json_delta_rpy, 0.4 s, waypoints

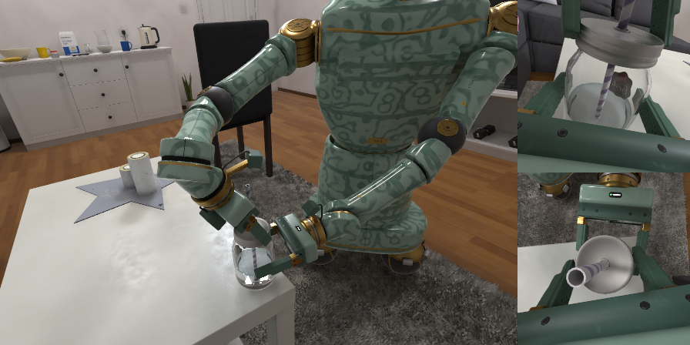R 634 -294 594, -40 31 -86, 64 77 -2, 72. L 633 -296 523, 51 -85 -14, -86 -52 1, 87. Camera 1059 -163 944, -86 -22 -46, -21 97 -6

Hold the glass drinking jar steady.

{"right": {"position": {"x": 0.0, "y": 0.0, "z": 2.0}, "rotation": {"roll": -0.3, "pitch": 0.3, "yaw": 17.5}, "grip": 0.55}, "left": {"position": {"x": -1.6, "y": -0.6, "z": 0.8}, "rotation": {"roll": 0.5, "pitch": -0.6, "yaw": -0.4}, "grip": 0.70}}
